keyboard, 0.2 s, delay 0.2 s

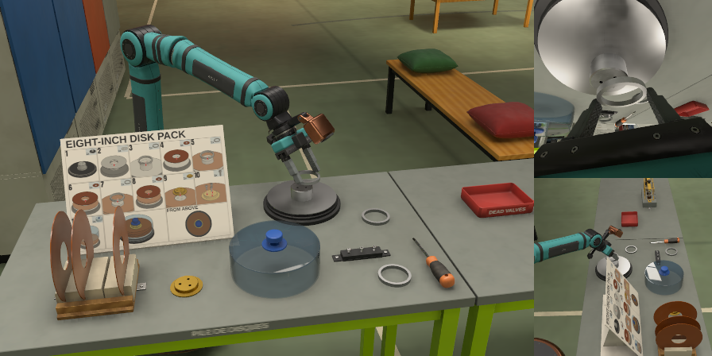R 90 716 1371, 44 83 -36, 64 0 77, 74. Base. Camera 814, -2 47 88, 100 3 0

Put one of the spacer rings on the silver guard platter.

> x10
